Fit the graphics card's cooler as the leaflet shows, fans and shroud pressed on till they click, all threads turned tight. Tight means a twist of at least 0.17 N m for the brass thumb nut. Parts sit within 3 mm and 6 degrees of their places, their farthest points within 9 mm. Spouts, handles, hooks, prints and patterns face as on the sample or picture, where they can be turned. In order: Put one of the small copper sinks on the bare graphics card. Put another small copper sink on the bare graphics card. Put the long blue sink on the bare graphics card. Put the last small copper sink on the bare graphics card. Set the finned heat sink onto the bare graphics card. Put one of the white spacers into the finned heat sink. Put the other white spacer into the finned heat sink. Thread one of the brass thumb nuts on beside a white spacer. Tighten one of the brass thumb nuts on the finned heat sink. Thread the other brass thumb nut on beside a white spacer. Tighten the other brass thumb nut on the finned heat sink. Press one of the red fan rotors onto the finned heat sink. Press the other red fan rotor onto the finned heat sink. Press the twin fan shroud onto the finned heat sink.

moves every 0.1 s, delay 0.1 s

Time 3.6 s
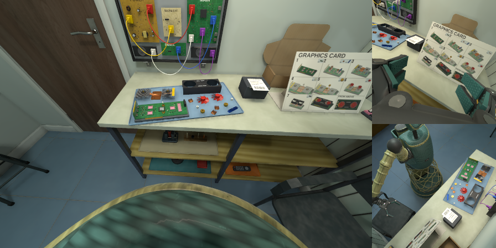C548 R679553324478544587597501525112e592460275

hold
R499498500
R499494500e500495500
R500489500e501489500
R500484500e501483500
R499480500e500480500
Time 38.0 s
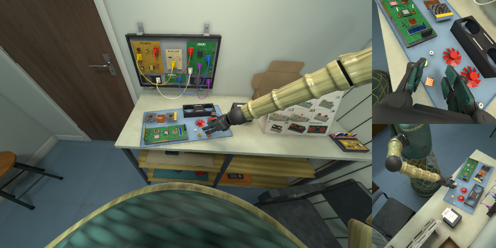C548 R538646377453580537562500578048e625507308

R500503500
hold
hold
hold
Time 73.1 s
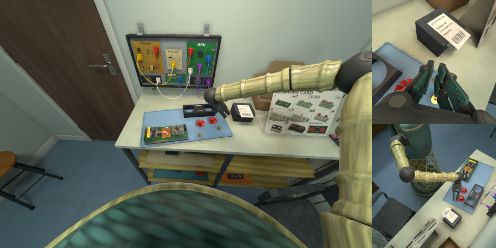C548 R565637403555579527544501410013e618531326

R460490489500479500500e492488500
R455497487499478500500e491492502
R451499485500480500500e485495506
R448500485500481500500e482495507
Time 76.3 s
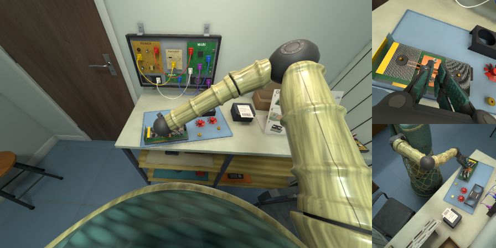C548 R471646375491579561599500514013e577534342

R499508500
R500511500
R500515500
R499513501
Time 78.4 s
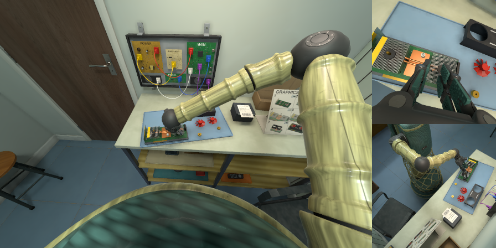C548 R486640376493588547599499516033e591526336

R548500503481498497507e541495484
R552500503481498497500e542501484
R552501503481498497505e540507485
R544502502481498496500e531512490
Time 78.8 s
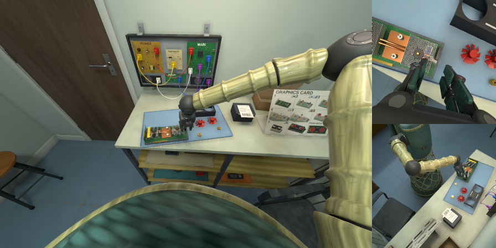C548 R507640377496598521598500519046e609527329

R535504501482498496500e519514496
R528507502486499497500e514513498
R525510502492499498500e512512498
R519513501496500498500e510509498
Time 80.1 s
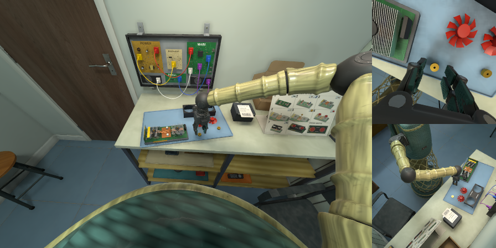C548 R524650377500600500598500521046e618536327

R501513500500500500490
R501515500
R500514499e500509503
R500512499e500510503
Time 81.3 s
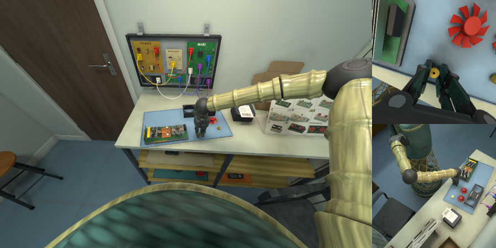C548 R525659377500600500598500521020e617541329

hold
R500490500
R499479500
R496466500e502482493
R490459499500499500500e499480494
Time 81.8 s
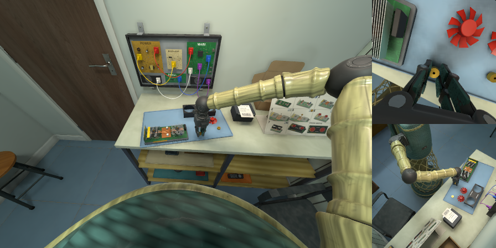C548 R524652377500600500598500521020e618536327

R477462498500493500500e489483500
R463470497500487500500e479488507
R454484496499483499500e468496515
R449493497500481500500e463502518
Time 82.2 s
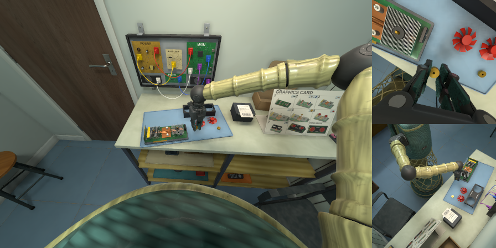C548 R513638376500600500594500534020e609530330

R447499497500481501500e462505518
R449500496500481501500e462508517
R450500496500480500500e462509516
R453502496500480500500e463509514
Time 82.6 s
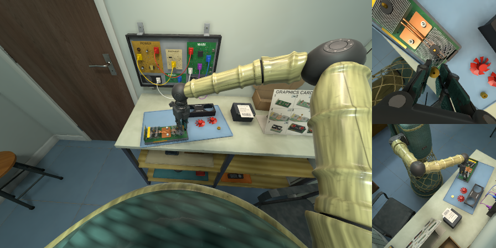C548 R490637375500600500580500560020e592533338

R459505496501484501500e468511512
R468509497501489501500
R479512498500494501500
R487513499
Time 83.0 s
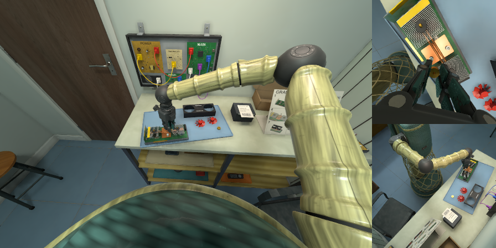C548 R474640374500600500566500575020e580538342

R494512499
R499509499
R500506500
R500503500
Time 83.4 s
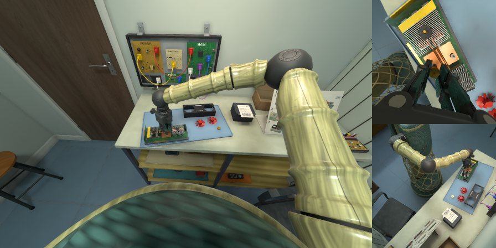C548 R472645373500600500565500576020e578540343

hold
R500500500
hold
hold
R501502499
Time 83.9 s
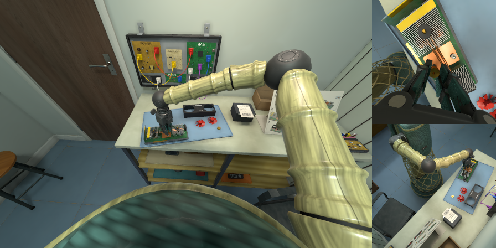C548 R472645374500600500565500576020e578540343

R501504499
R501505500
R500505500
R500505500e500505501
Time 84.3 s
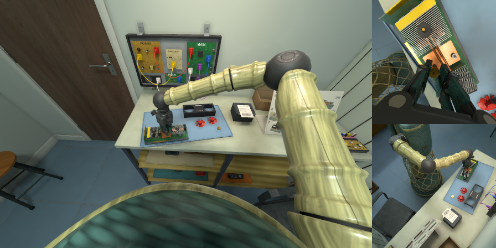C548 R472647373500600500565500576020e578541343

R500504500e500505501
R500503500e500503501
R500502500e499502501
hold
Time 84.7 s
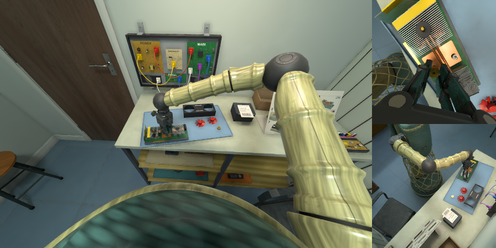C548 R472649373500600500565500576020e578542344

hold
R500502500500511500500
R500502500500524500500e497495499
R500502500500537499500e495493499
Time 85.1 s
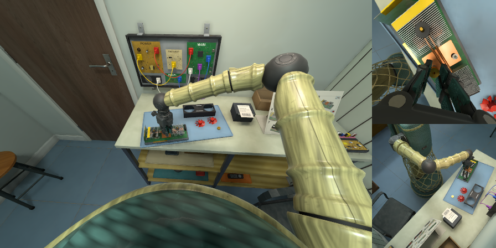C548 R472649374500600500574500568020e577541344

R500502500500547499500
R500502500500552499500e492484497
R500502500500553499500e491486497
R500502500500553499500
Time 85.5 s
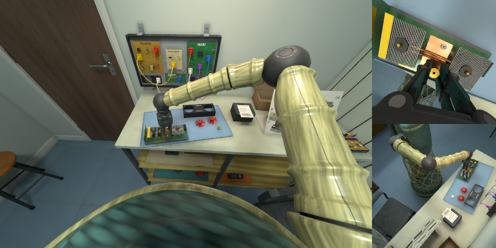C548 R472649374499600500600501505020e574535343

R500502500500554499500e486484497
R500502500500554499500
R500502500500553499500e485483496
R500502500499553499500
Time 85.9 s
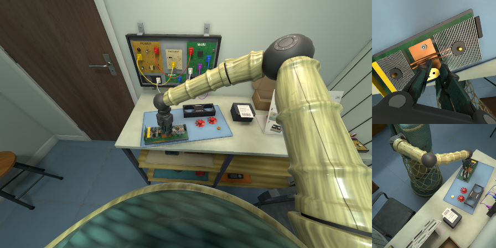C548 R472649374499600500573501432020e569528341

R500502500499555499500e481480494
R500502500499556499500e479479493
R500502500499556499500e477479492
R500502500499556499500e475479491
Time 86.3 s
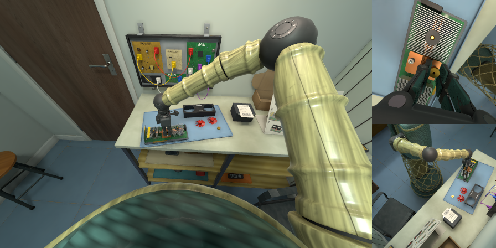C548 R472649374499600500500500400020e561518338

R500502500499556499500e474479490
R500502500499556499500e472479489
R500502500499556499500
R500502500499556499500e468480487
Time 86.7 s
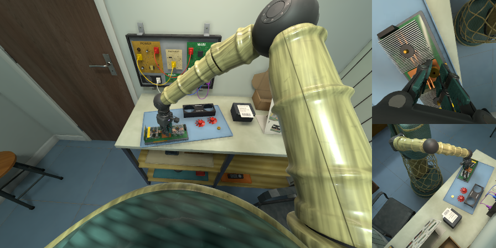C548 R472649374499600500426499433020e550508333

R500502500499556499500
R500502500500554499500e472486488
R500502500500549498500e485494494
R500502500499547499500e494499498
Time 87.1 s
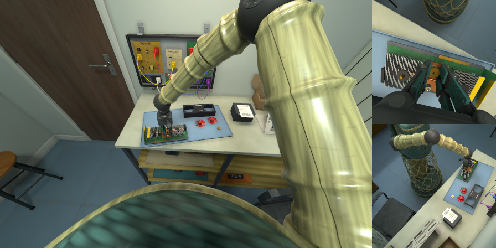C548 R472649374499600501400499507020e540502328

R500501500499547499500e497501500
R500501500500547499500e500502501
R500501500500546499500e501502502
R500501500499545499500e498501501
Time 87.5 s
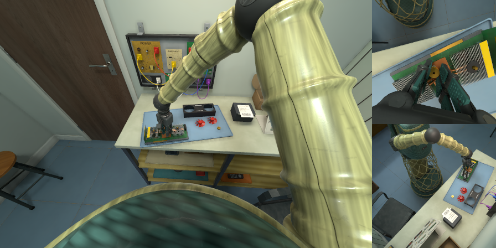C548 R472649374500600501429499570020e540502328

R500501500499542499500e496500499
R500501500499534499500e501502501
R500501500500524500500e505504503
R500501500500511500500
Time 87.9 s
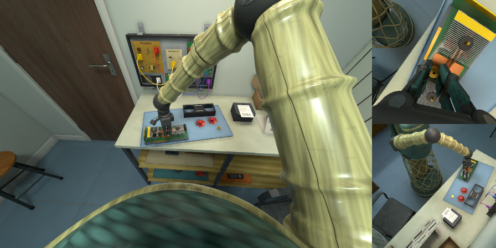C548 R472649374500600501478499598020e540502328

hold
hold
R500501500499499500510
R500500500499496500508
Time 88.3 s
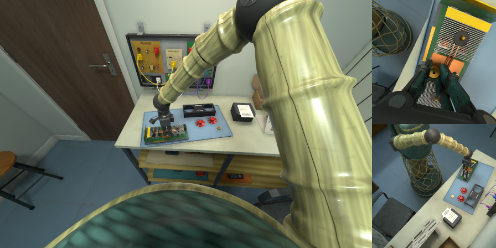C548 R472649374500600500484500599020e540503328

R500500500500488500500
R500499500501477500500e514507506
R500499499500462500500
R500500500500451500500e529519514
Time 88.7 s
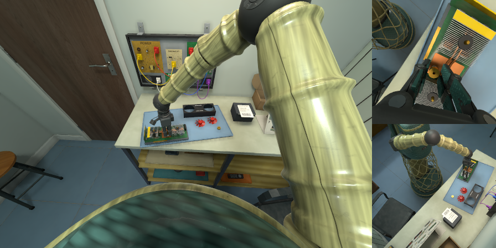C548 R472648373500600500459500591028e546506331

R500500501500446501500
R500500500500446501500e529523513
R500500499500445500500
R500500499500445500500e524522510
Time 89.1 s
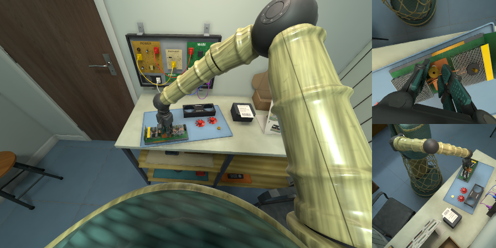C548 R472649373500600500406500533028e558516336

R499500500500445500500e524525510
R500501500500445500500
R500501500500446501500e518521507
R500500500500447501500e517521507
